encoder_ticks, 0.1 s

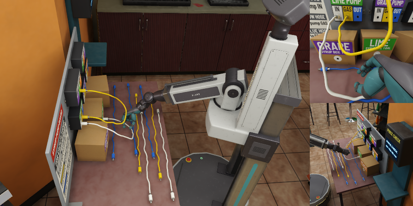R joints -4 64 16 50 -34 -19, 594 158 827, -6 57 -82, 100 2 -6, 23, tips 15 28 121, 24 66 123, 7 67 123, -8 31 78, -18 32 70. Torso joints 707. Base. Camera 164 1272 2095, 17 -73 -66, -96 -29 6
2006,2775,16,2617,1660,1827,23,15,28,121,24,66,123,7,67,123,-8,31,78,-18,32,70,707,0,0,2048

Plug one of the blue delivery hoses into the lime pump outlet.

1950,2753,15,2708,1763,1688,24,15,28,122,24,66,123,7,67,123,-8,31,78,-17,33,70,707,0,0,2048
